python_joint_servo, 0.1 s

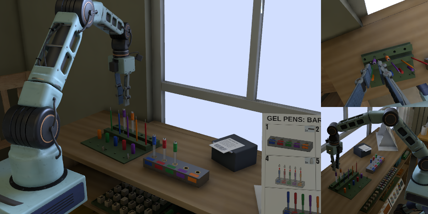R joints -14 39 4 74 -3 67 27, 593 167 155, 0 0 -100, -15 -99 0, 23. Torso joints 283. Camera -509 -759 644, 78 52 -34, 56 -83 -1
arm.servo_j([-0.245, 0.673, 0.068, 1.294, -0.045, 1.175, 0.466])
arm.gripper.move(0.023)
torso.move(0.283)

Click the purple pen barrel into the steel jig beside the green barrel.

arm.servo_j([-0.245, 0.679, 0.068, 1.301, -0.046, 1.161, 0.466])
